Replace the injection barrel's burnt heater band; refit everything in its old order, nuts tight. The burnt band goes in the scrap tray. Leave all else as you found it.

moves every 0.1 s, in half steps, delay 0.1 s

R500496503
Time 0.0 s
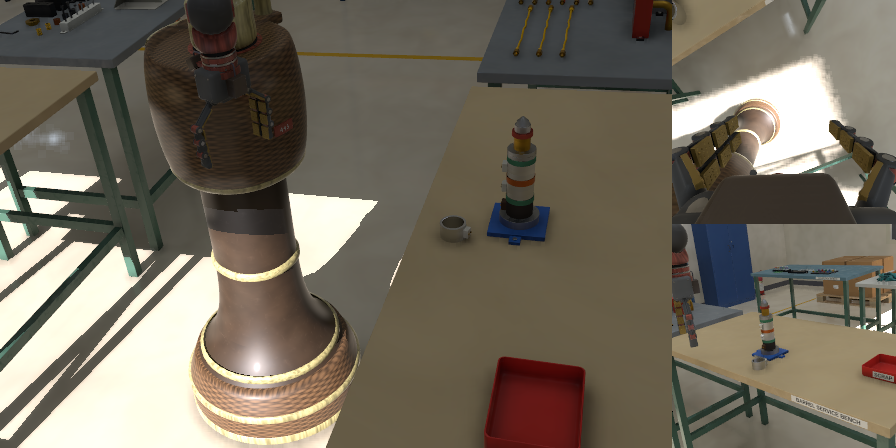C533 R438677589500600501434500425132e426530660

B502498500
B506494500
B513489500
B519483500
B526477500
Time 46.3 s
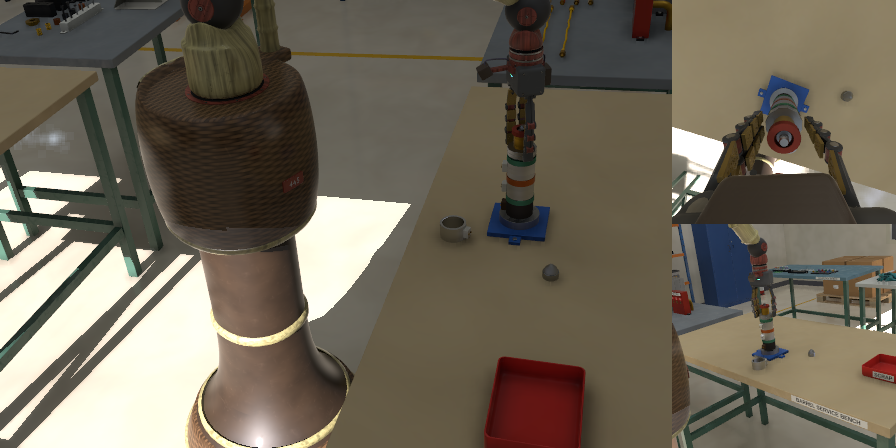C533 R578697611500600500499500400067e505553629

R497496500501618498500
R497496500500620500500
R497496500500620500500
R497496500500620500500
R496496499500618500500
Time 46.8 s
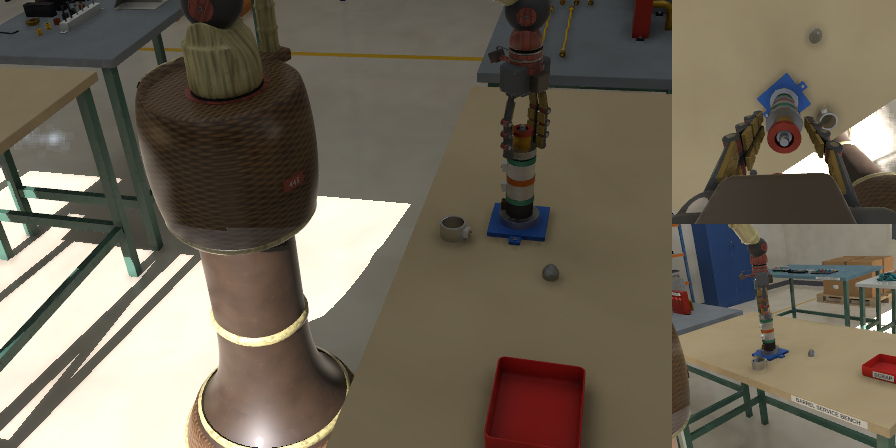C533 R579697611500600500413500450067e505553629

R496496499500618500500
R496496499501620498500
R497496500501620498500
R497496500500620500500
R497496500500618500500
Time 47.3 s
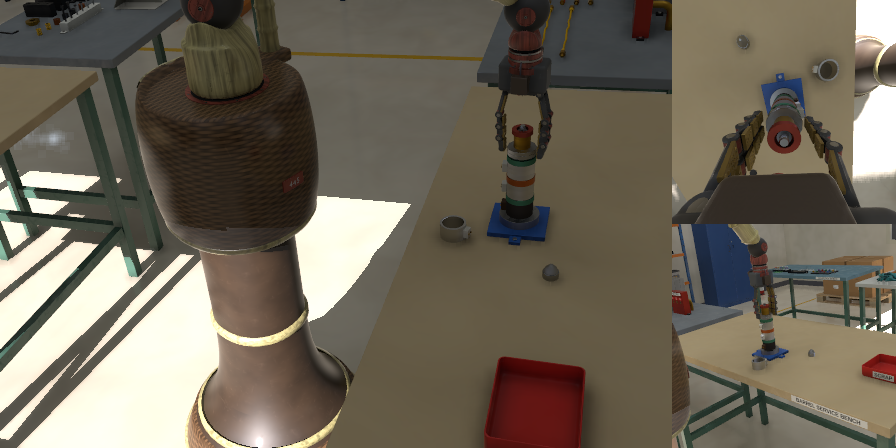C533 R578697611500600500414500550067e505553629

R497496500500618500480
R497496500500620500500
R497496500500612500500
R497496500498572499500
R497496500498530499500
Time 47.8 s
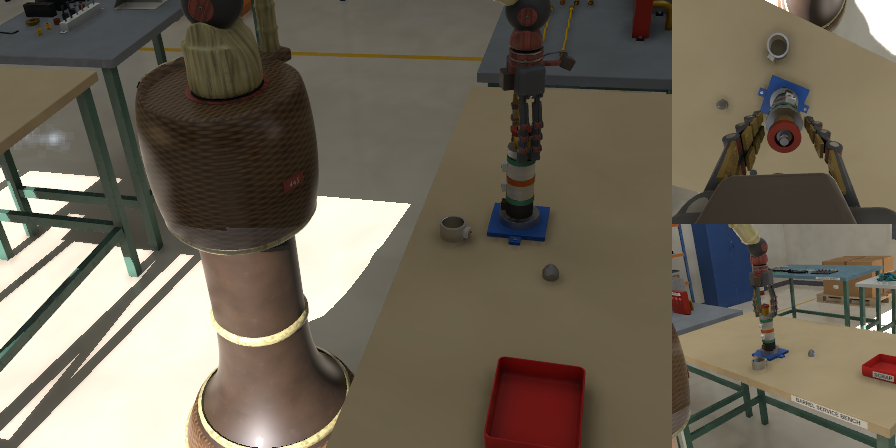C533 R578697611499600500496500600067e505553629

hold
hold
hold
hold
hold
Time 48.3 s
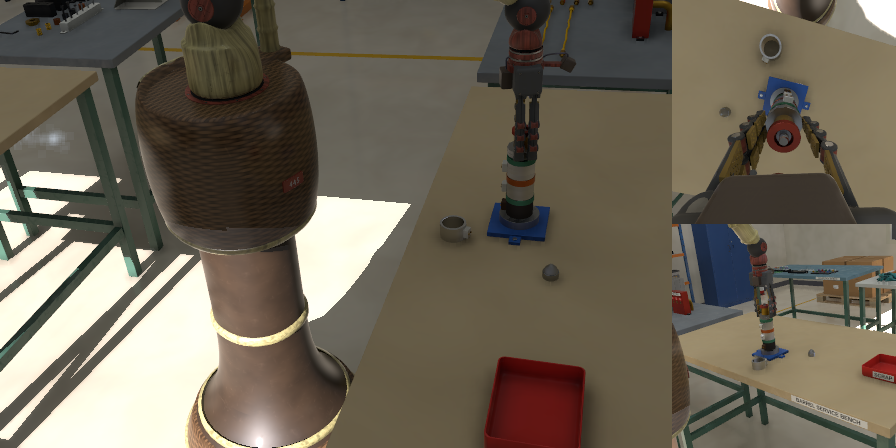C533 R579697612500600500502500600058e505553629

R496496499500454500500
R496496499500406500500
R496496499500382500500
R496496499500382500500
R496496499500382500500
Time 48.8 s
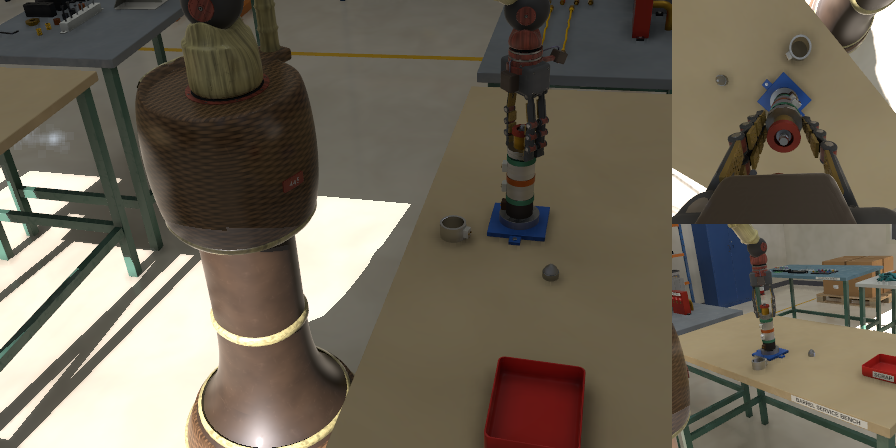C533 R578696612500600500443500582057e505553629

R496496499500380500500
R497496498500380500500
R497496498500380500500
R497496498499382502500
R497496498499382502500
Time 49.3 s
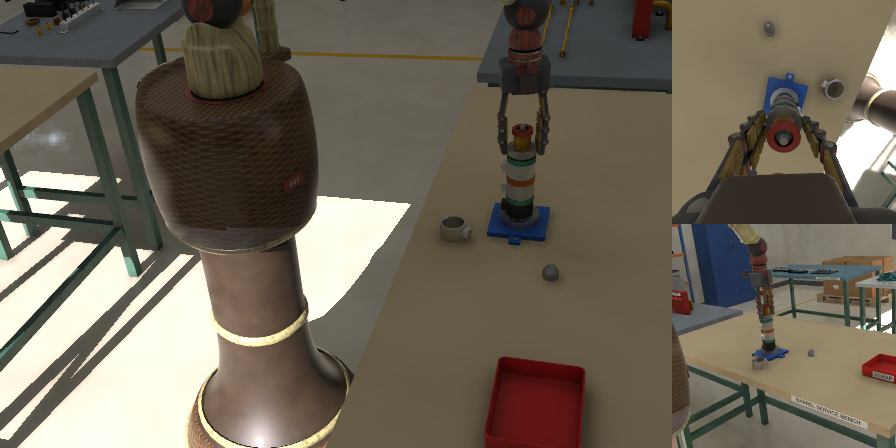C533 R578696612500600500400500492057e505553629

R498496499500380500500
R498496499500380500500
R498496499498380499500
R498496499498382499500
R498496499498382499500
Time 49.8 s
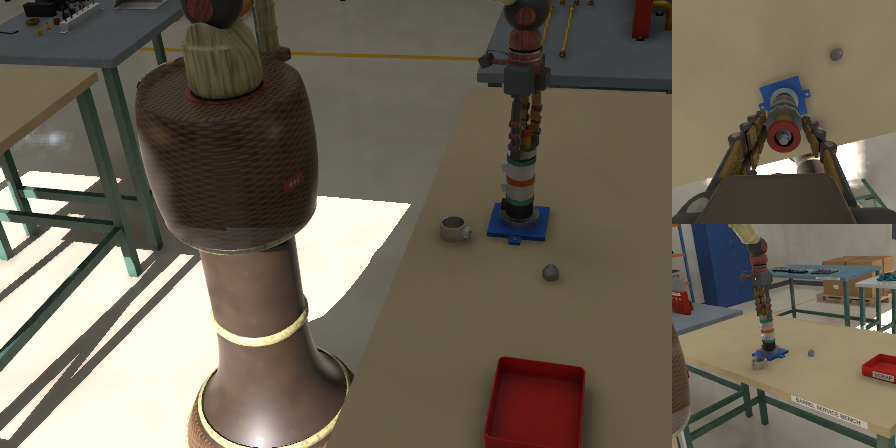C533 R578696612500600500457500410057e505553629

R498496499499380502500
R498496499497380500500
R498496499498380499500
R498496499498382499500
R497496500498380499500
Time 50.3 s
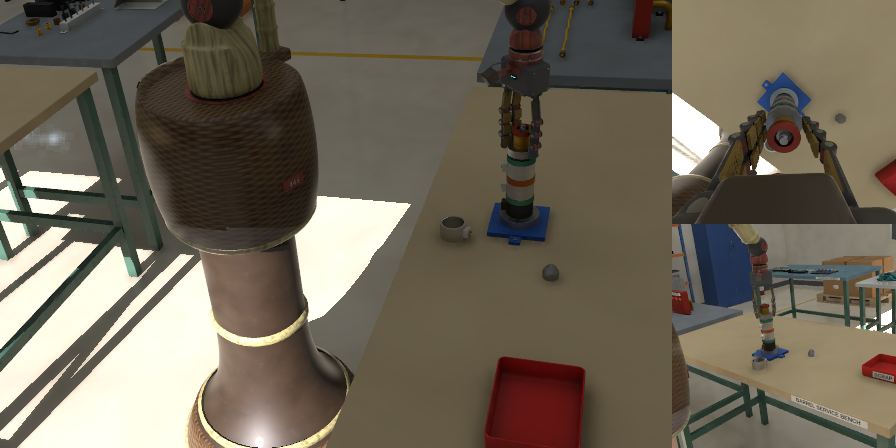C533 R578696611500600501556501417057e505553629

R497496500498380499500
R497496500498380499500
R497496500498382499500
R497496500500382500500
R497496500500382500500
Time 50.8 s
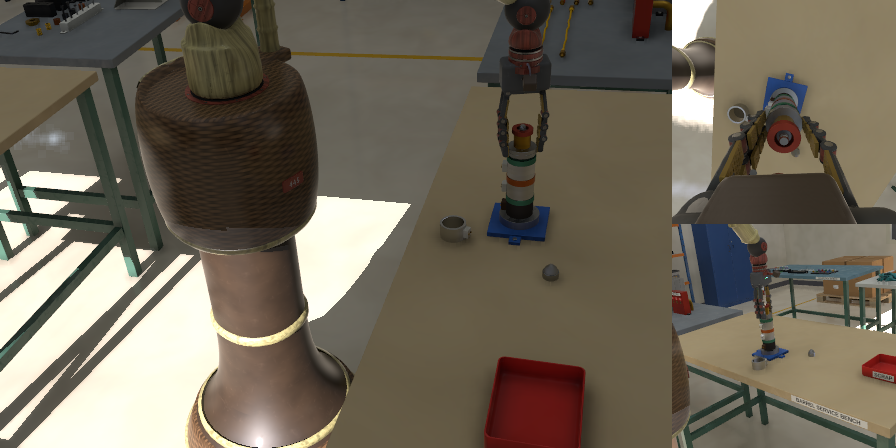C533 R578696612500600500600500506057e505553629

R497496500500380500500
R497496500500380500500
R497496500500388500510
R497496500500426500500
R497496500500474500500
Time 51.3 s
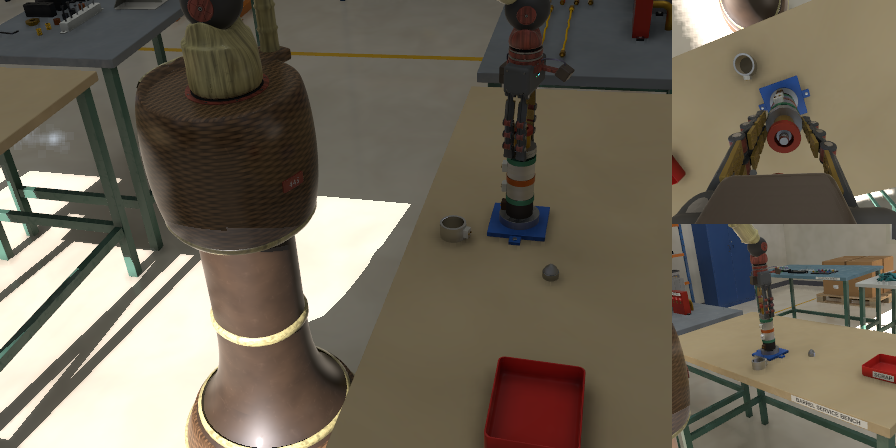C533 R578696612500600500548500588056e505553629

R497496500500534500500
R497496500500578500500
R496498499500602500500
R496498499500606500500
R496496499500608500500
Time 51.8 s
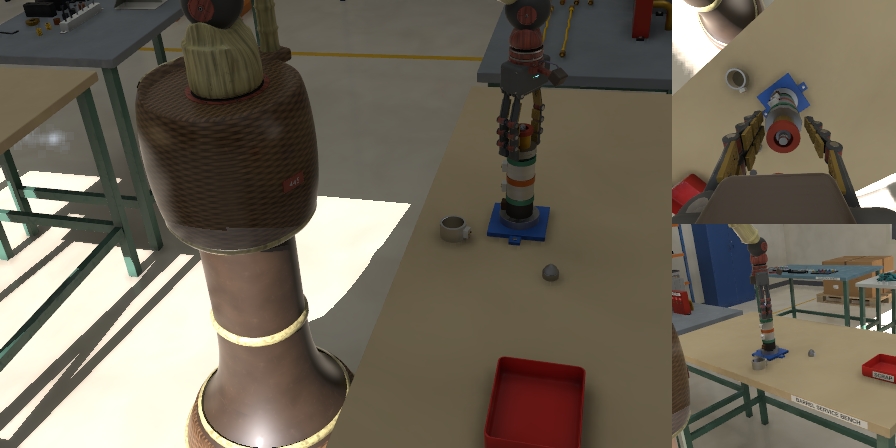C533 R578696612500600500583500556067e505553629

R497496500500606500500
R497496500498606499500
R497496500500606500500
R496496499500606500500
R497496498500606500500
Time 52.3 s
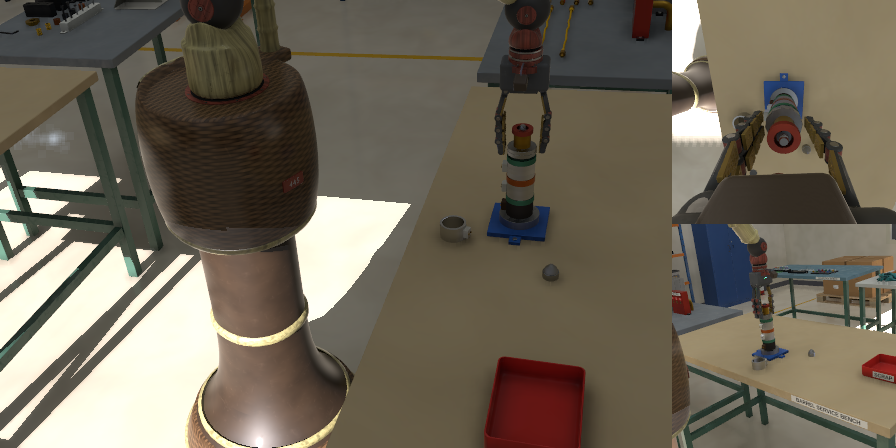C533 R578696612500600500594500466067e505553629

R496496499500606500500
R497496500501608498500
R497496500501608498500
R497496500500606500480
R496496499500606500500
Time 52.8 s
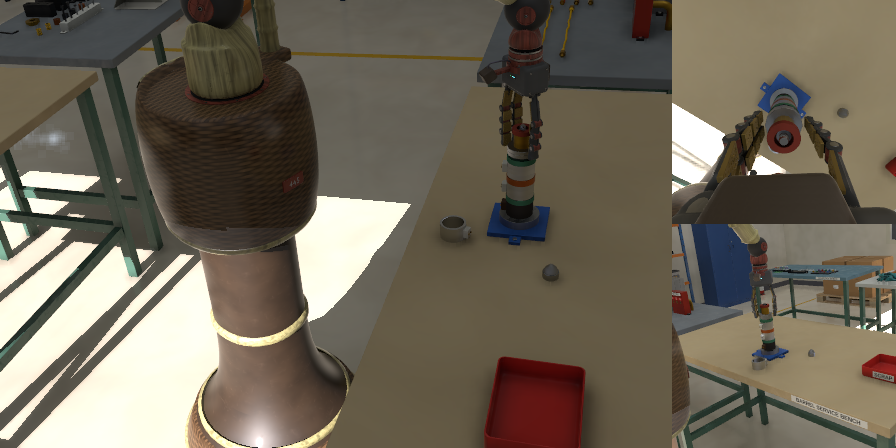C533 R578696611500600500528500404067e505552629

R496496499500600500500
R496496499500566500500
R497496500500522500500
R497496500500466500500
R497496500500422500500
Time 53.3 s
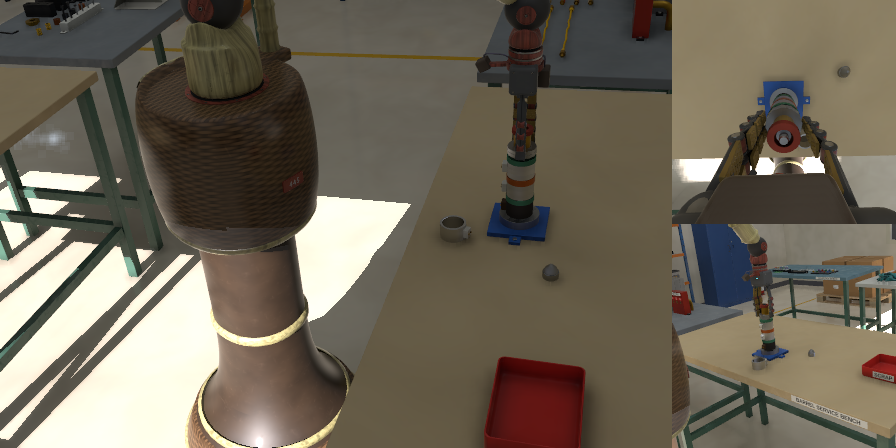C533 R578696611500600500475500403058e505552629

R497496500500398500500
R497496500500392500500
R497496500500394500500
R497496500500394500500
R497498500500394500500
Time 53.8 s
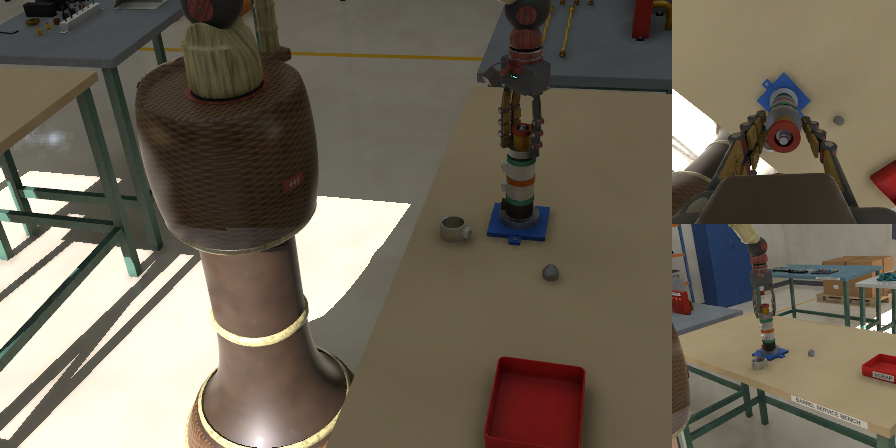C533 R578696611500600500558500419057e505552629

R497498500500392500500
R497498500500392500500
R497498500500394500500
R496498499500394500500
R496498499500394500500
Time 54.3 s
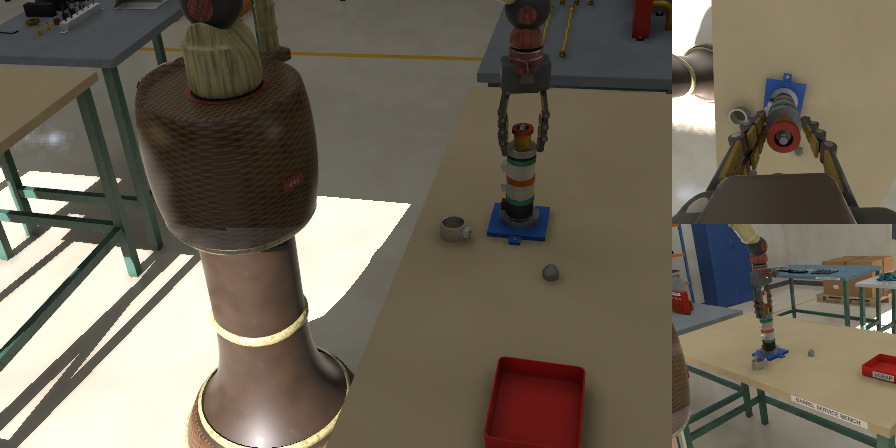C533 R579696611500600500600500499057e505553629

R496498499500394500500
R497498500498394499500
R497498500498394499500
R496496499500400500500
R496492499500434500500
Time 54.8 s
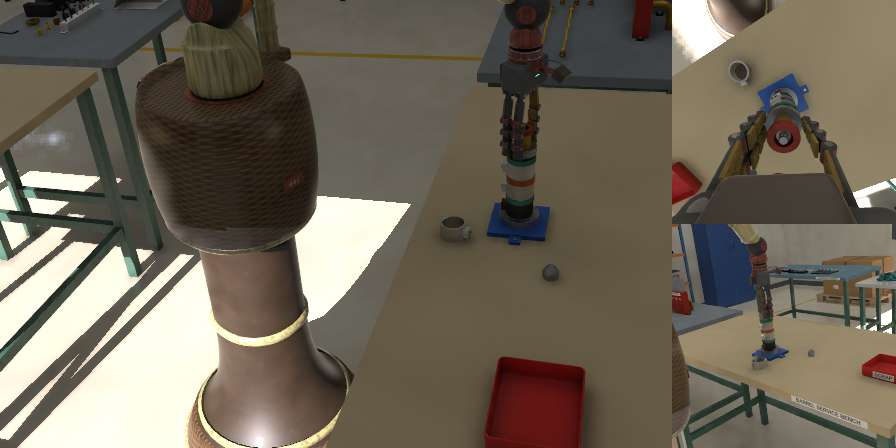C533 R579696612500600500561500579057e505552629

R496486499
R497482500
R497480500500500500500
hold
hold
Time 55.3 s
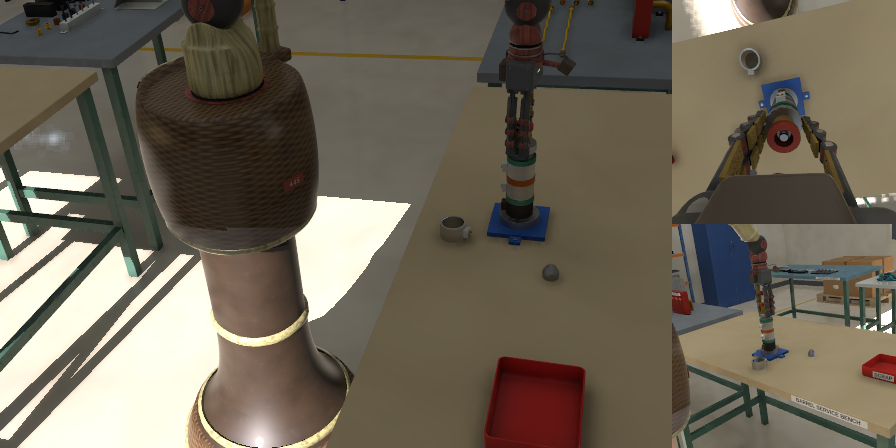C533 R578694612500600500543500590057e504551630

R498494499
Re514498498
hold
hold
hold
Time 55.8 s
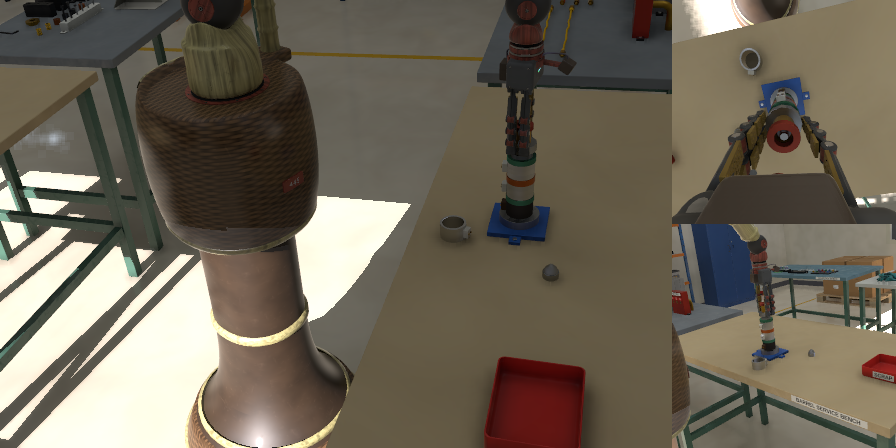C533 R579694611500600500543500590057e504551629

R496488499
R496468499
R497446500
R497430500
R494432501
R496446499
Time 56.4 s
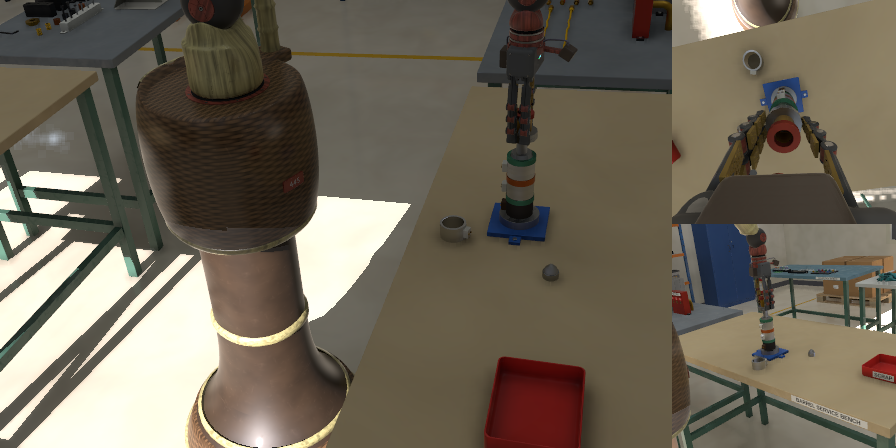C533 R578686611500600500543500590057e501546630

R497466500
R498482499
hold
hold
hold
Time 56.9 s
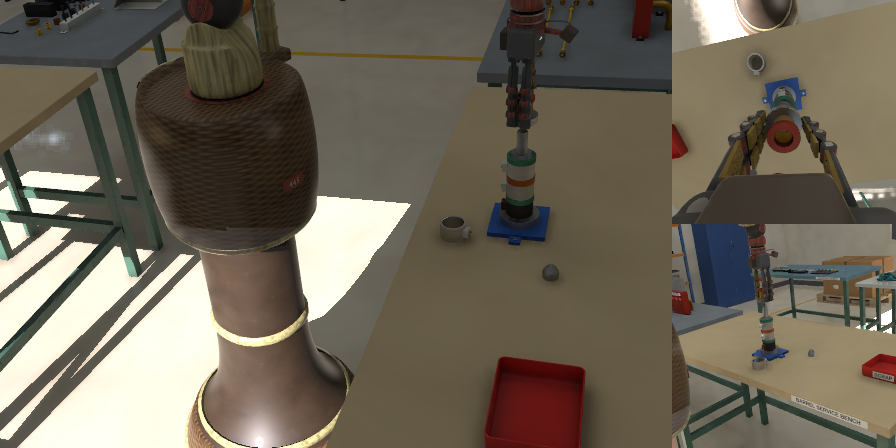C533 R578678611500600500543500590057e498543631

hold
R483494476500518500500
R470496448500538500500
R453500420500558500500
R444506406500572500500
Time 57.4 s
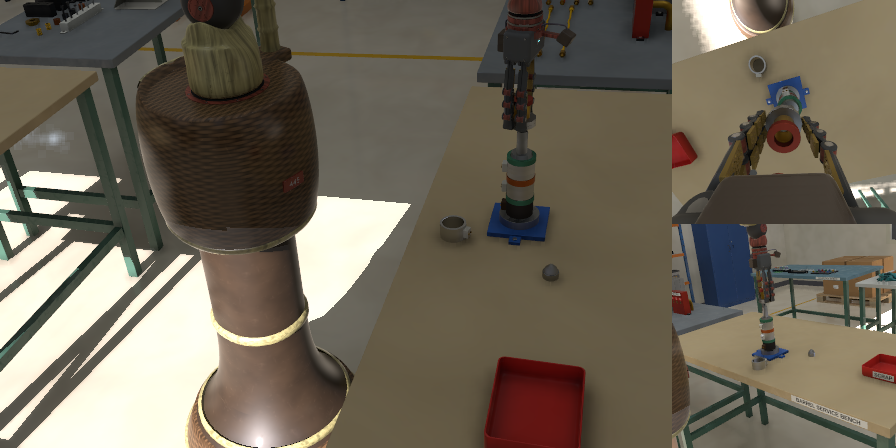C533 R576678607500600500554500584057e496542629

R444526406498584499500
R453550417498590499500
R463578440499588502500
R474594459499584502500
R483606474497578500500
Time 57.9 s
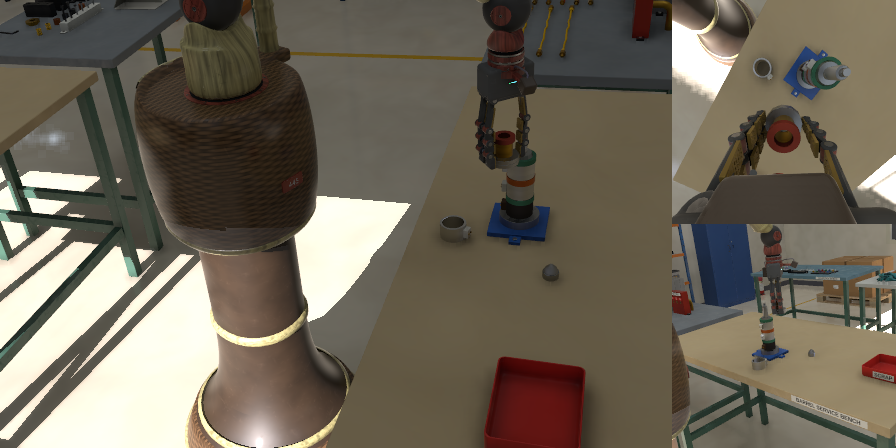C533 R564689586500600501596500528057e495546617

R486610482498576499500
R488610483498574499500
R486610482498570499500
R487610485498562499500
R489608489500554497500
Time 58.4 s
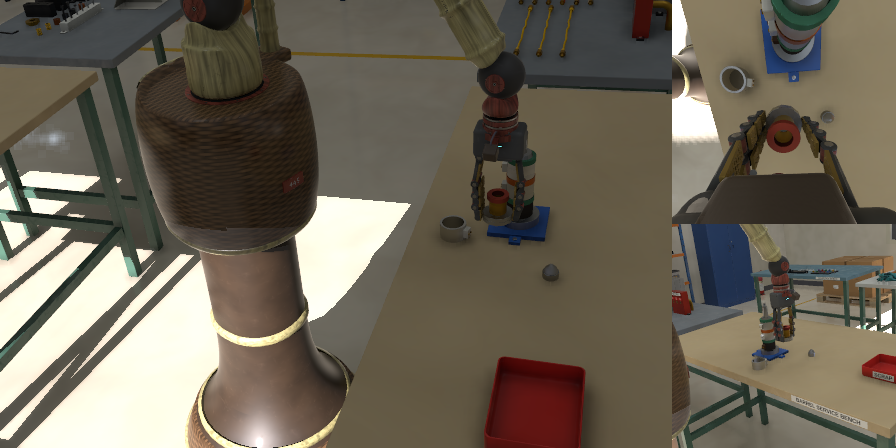C533 R561717580499600500593501462057e504563609

R492592494500538497500
R496568499500520500500
R499540502500508500500
R497524500500502500521
R497508500
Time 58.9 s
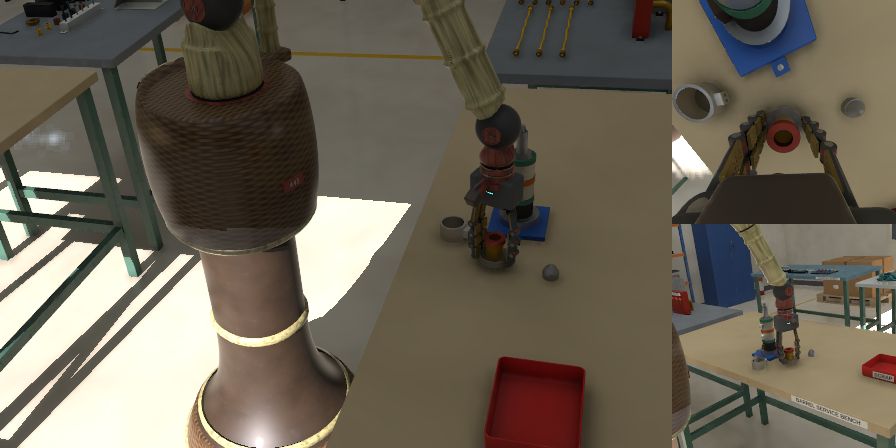C533 R560739578499600500578501437057e511579604

hold
hold
hold
hold
hold
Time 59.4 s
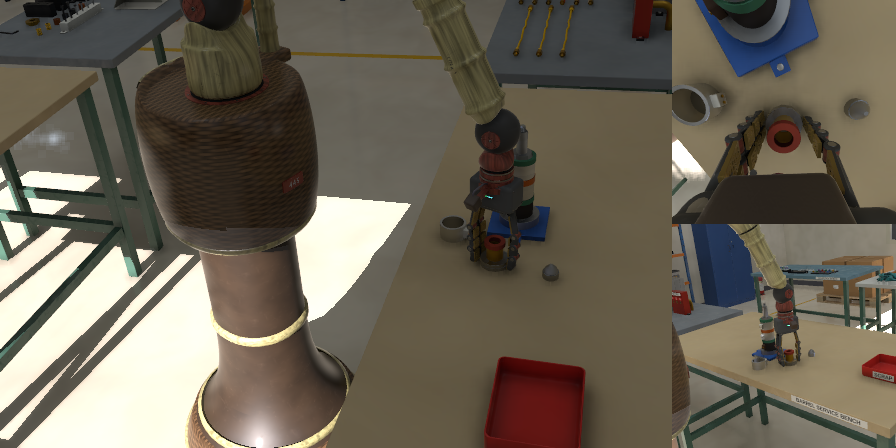C533 R560740578499600500578501437066e511581604

hold
hold
hold
R497468500498512499500
R497436500498524499500
R498402499501534498500
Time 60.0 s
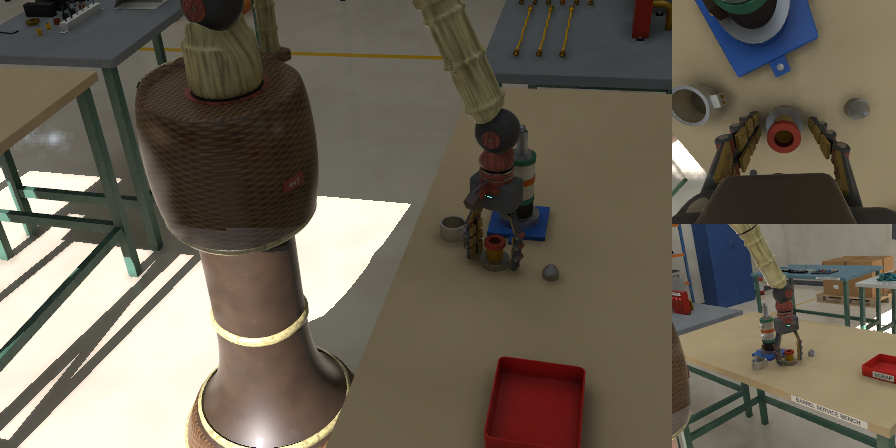C533 R560739578499600500576500435078e511579604

R496388499502540501500
R498378499500544500500
R497378500500546500500
R497378500502546501500
R497378500502546501500
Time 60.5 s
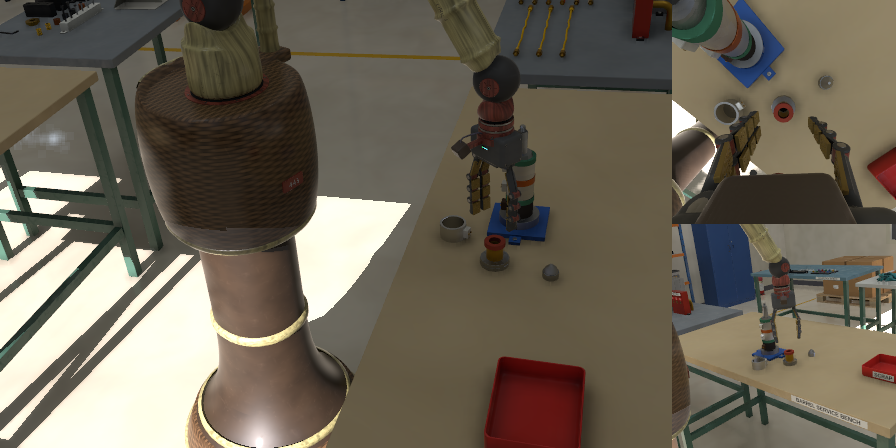C533 R560712578501600499549499413078e501559609

R500378500502546501500
R500380503502546501500
R508386519502550501500
R519394540502556501500
R532422569502558501500
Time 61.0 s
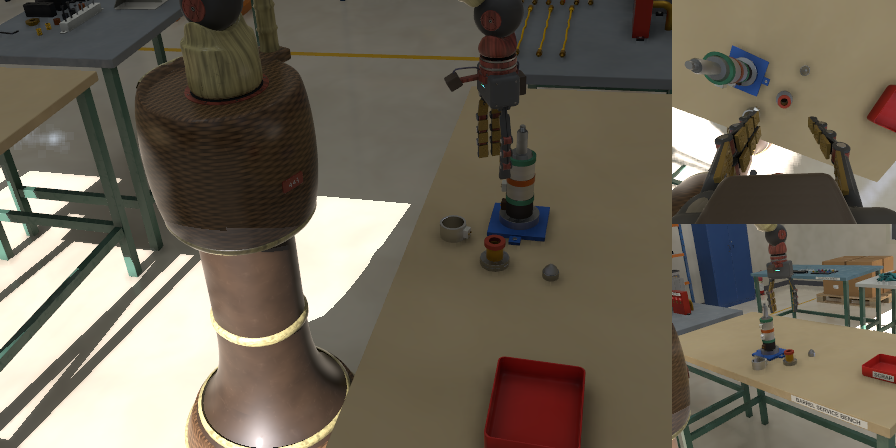C533 R561683579501600500510500401078e490542615

R546450587500556500500
R552480599502550501500
R555494602502548501500
R548508594502546501500
R539520579501542498500
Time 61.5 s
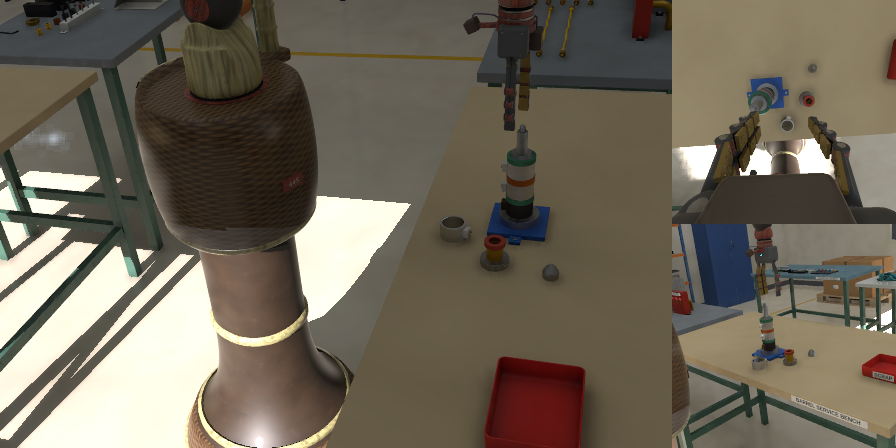C533 R572672600500600500464500407078e492539627

R521540547501532498500
R505562519501520498500
R497582500501512498500
R497592498
R496594499501502498500
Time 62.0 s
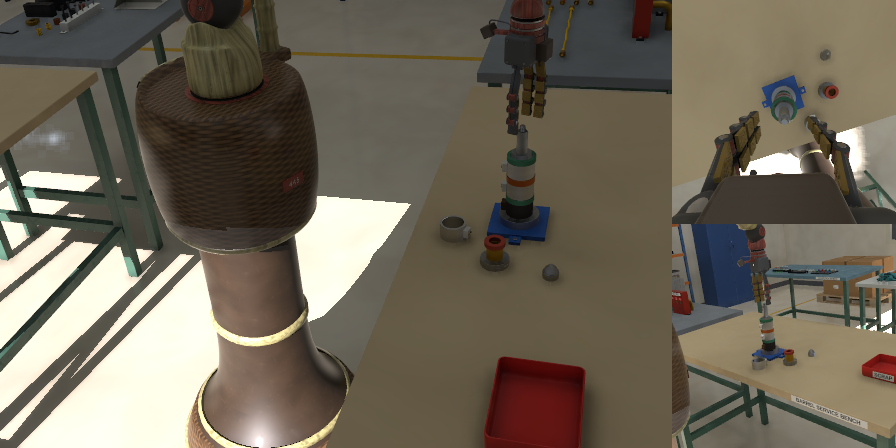C533 R578684612499600500442499419078e500546630

R497592500
R497584500
R494576501
R496552499
R496530499
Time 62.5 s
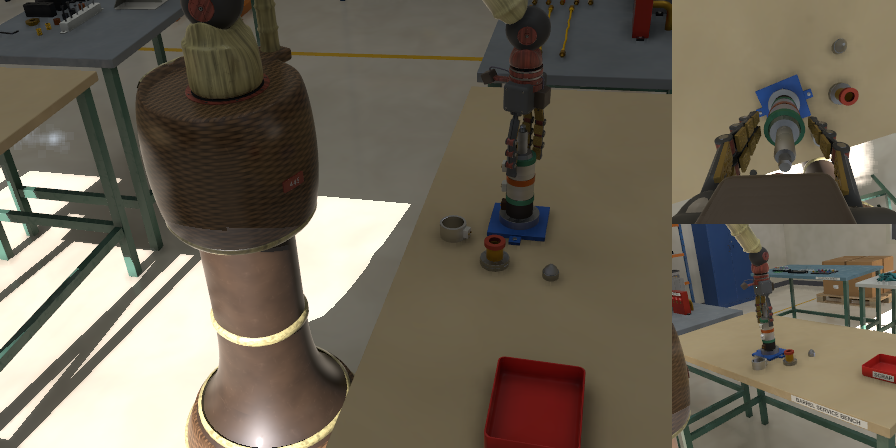C533 R578708612499600500441500419078e510559628

R497510500
hold
R497496500
hold
hold
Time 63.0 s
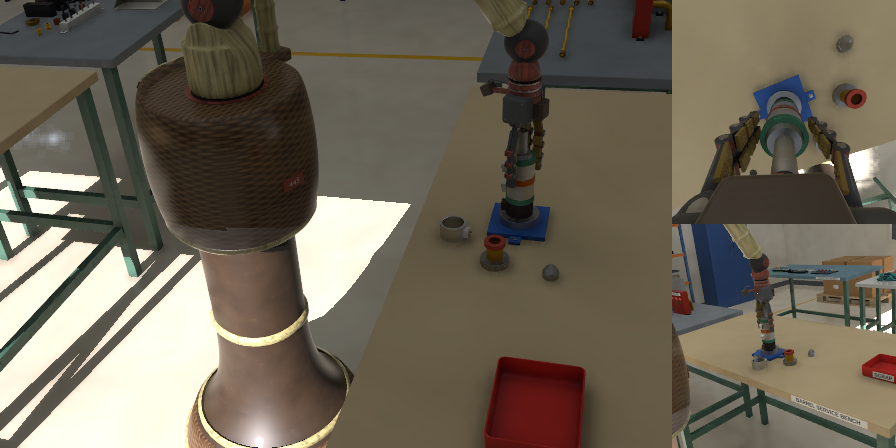C533 R578712612500600500441500419078e511562628

R496498499500500500488
R494500501500500500467
hold
hold
R497496500
hold
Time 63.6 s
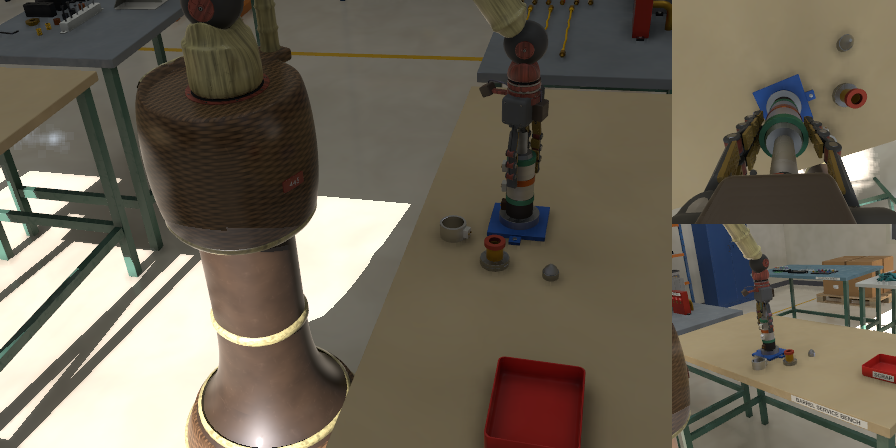C533 R578713612500600500441500419061e511562628

hold
hold
hold
R497492500
R497470500
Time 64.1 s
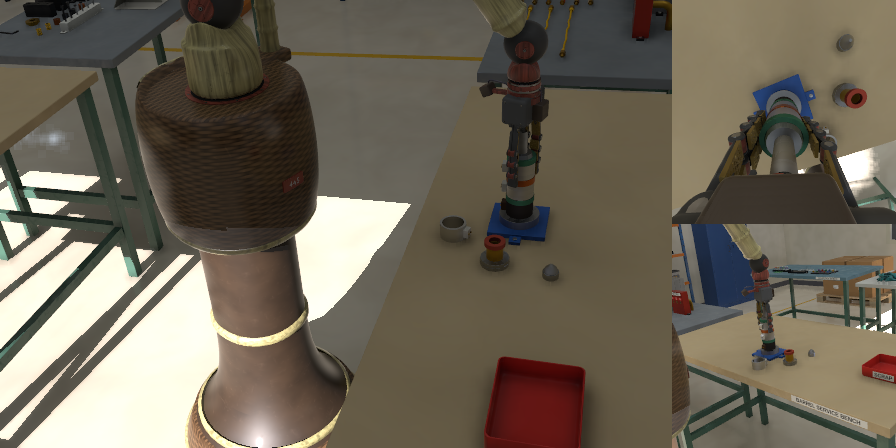C533 R578713612500600500441500419057e511562628

R497444500
R498416499
R496404499
R497400500
R497404500
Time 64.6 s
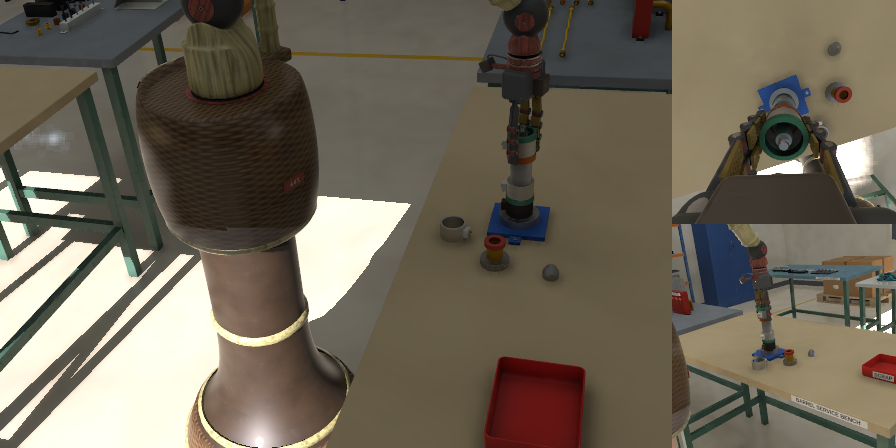C533 R578697612500600500441500419057e506554629

R498414499
R498426499
R498446499
R497464500
R497480500
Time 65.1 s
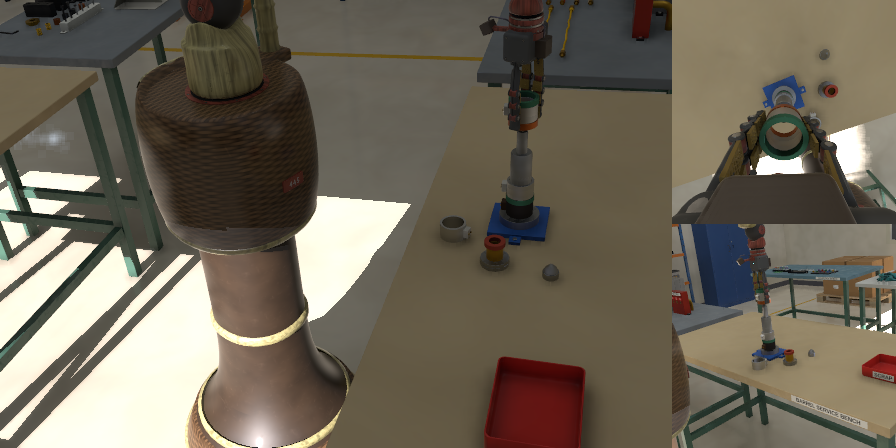C533 R578679612500600500441500419057e498543631

hold
hold
hold
hold
R513494523
R533496546
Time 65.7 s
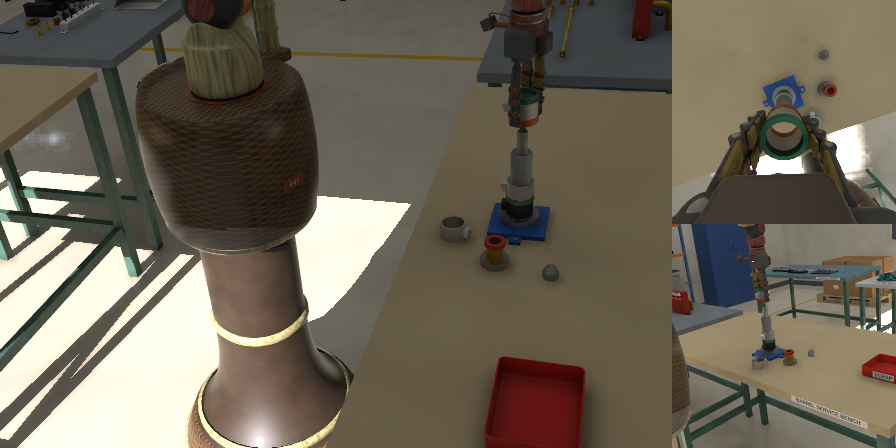C533 R578678612500600500441500419057e498543631

R554500570
R564506583
R564526583
R556550574
R539576554
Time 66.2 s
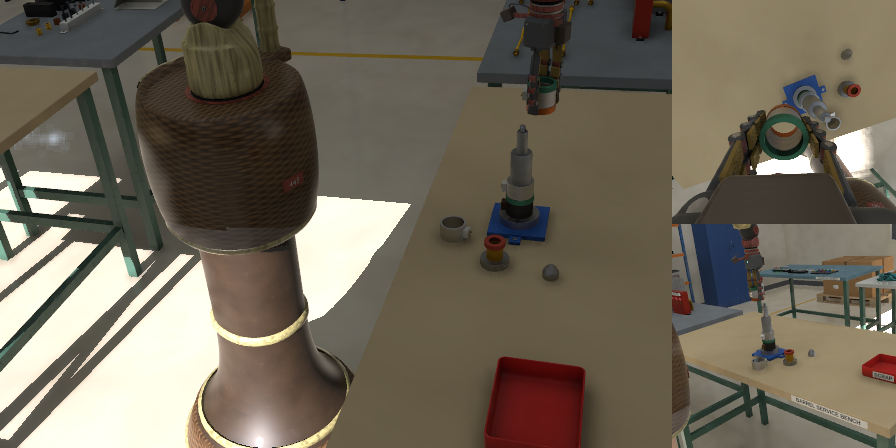C533 R592681628499600499441499419057e507550639

R527594537
R516604522
R510608516
R509610515
R509610515
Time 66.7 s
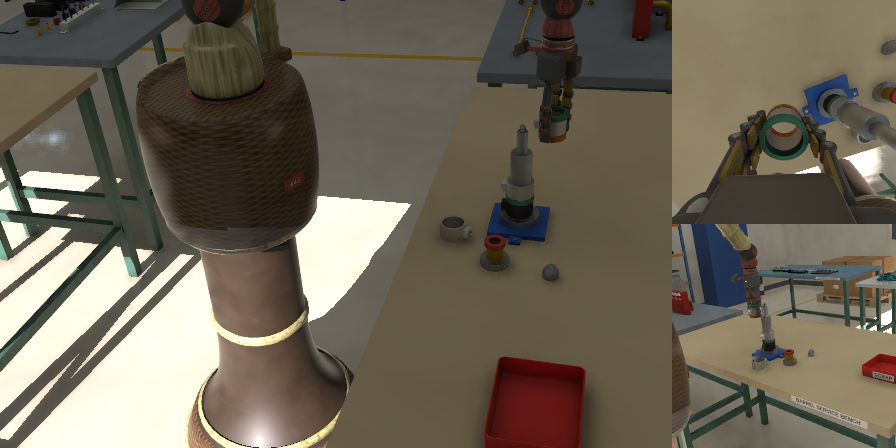C533 R600705638499600500441499419057e519567643

R507610513
R504606511
R501590506
R499568502
R498540499
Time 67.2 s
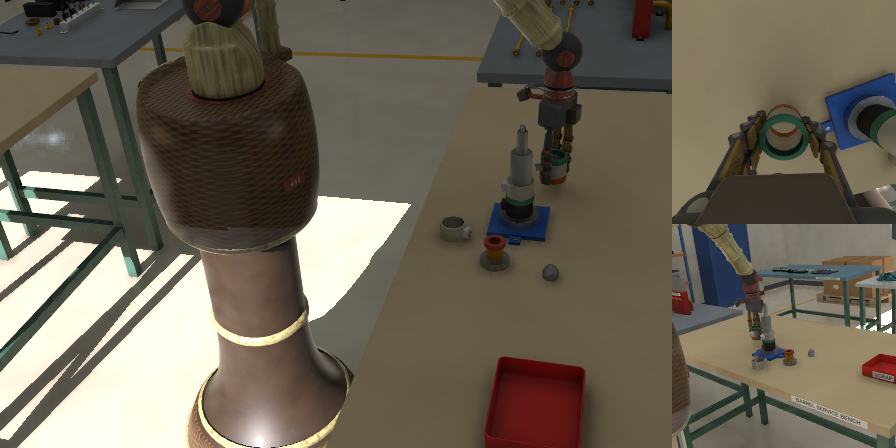C533 R602733642499600500441499419057e528588645

R496524499500500497521
hold
hold
R496498499
hold
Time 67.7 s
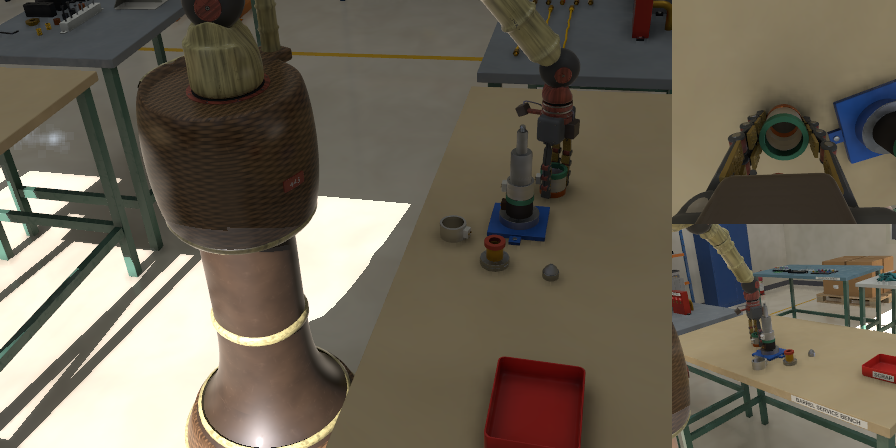C533 R602740642500600500441500419057e529593645

hold
hold
hold
hold
hold
R497466500
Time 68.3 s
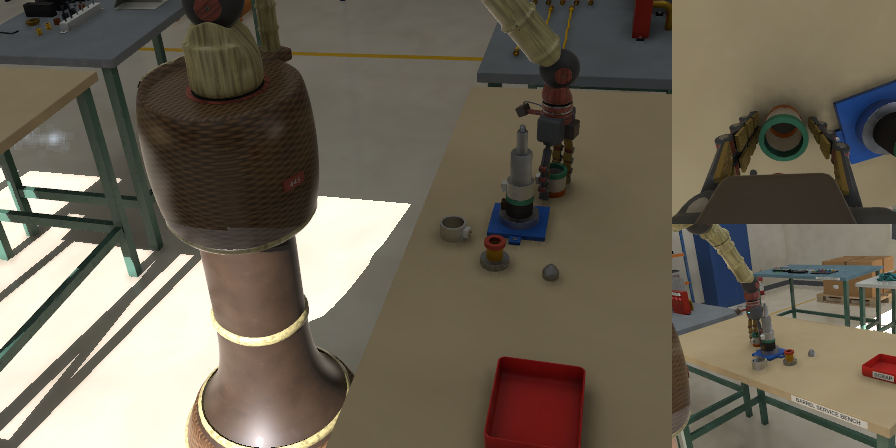C533 R602740641500600500441500419078e529594644

R497436500
R498400499500500497500
R494388501498500496500
R497378500497500495500
R497378500494500495500
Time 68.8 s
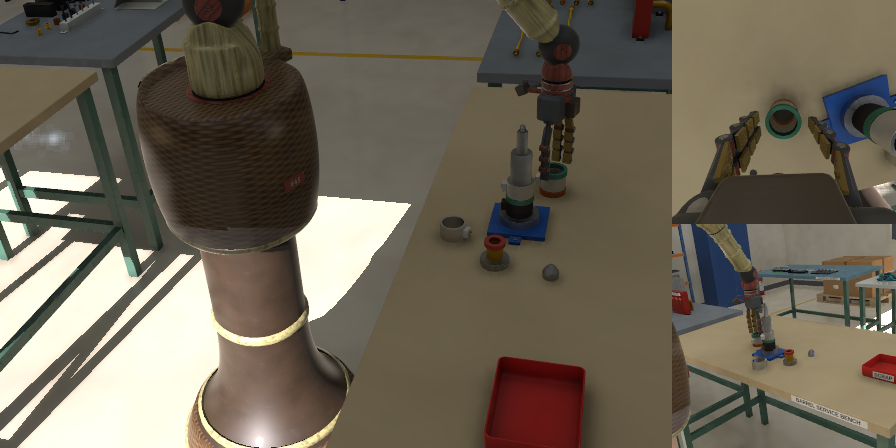C533 R602724641502600499441501419078e525580645

R500378500493500492500
R500378500493500492500
R498378499493500492500
R495380496492500491500
R482384491492502491500
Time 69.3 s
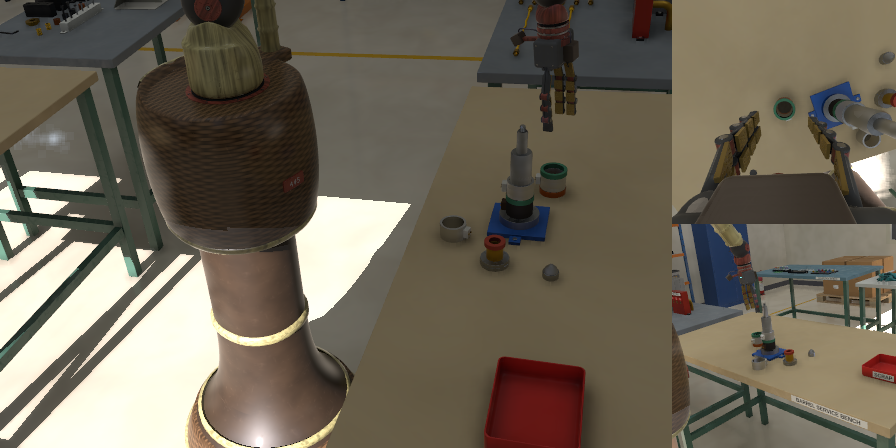C533 R603695642509599494441500419078e513559647

R463392486490500490500
R436414475491500488500
R412440466491500488500
R394470460492500491500
R391488458492500491500
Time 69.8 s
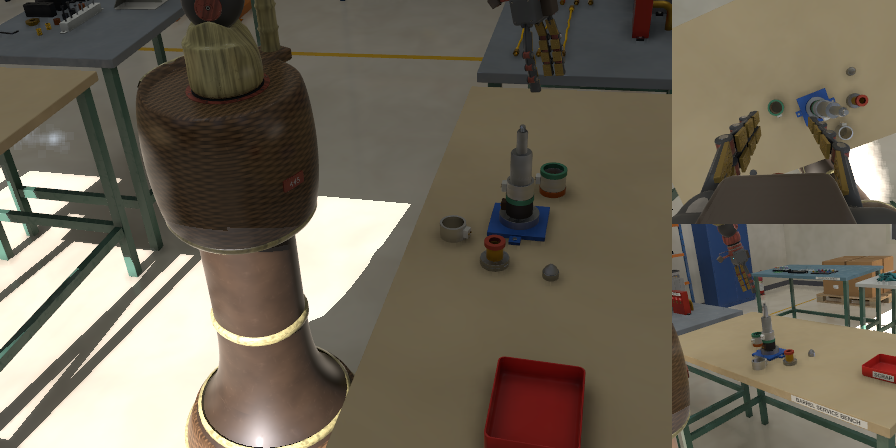C533 R591671637519597487441501419078e494539647

R391506458492502491500
R396520461492502491500e448478492
R410548465490500490500e472498496
R431574474489500489500
R458600485490500490500
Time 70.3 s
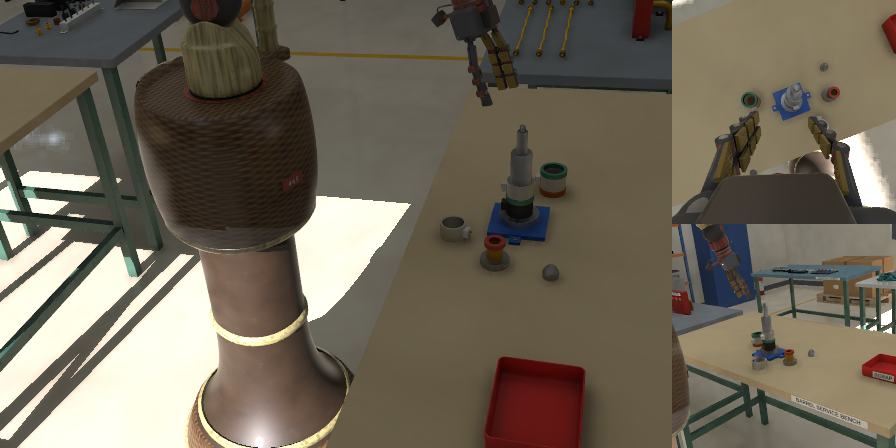C533 R566674627529594480441501420078e477530645

R484606495492500491500
R494614498492500491500
R502612497493500489500
R514602488493500489500
R527588478495500491500
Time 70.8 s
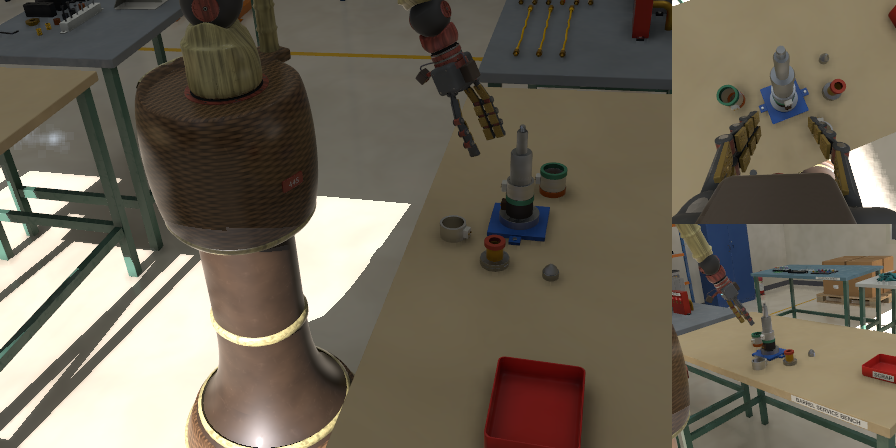C533 R561702624535590473441500420078e476554646

R540572468496500492500e543580488
R551556461e562558483
R558536459498500496500
R555522459
R540508468
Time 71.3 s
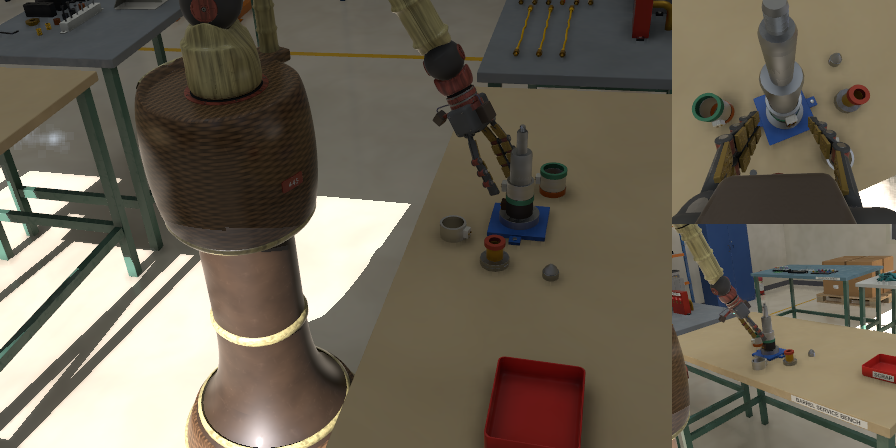C533 R571721617539587471440500420078e486572643

R524502479
R509498489
hold
hold
hold
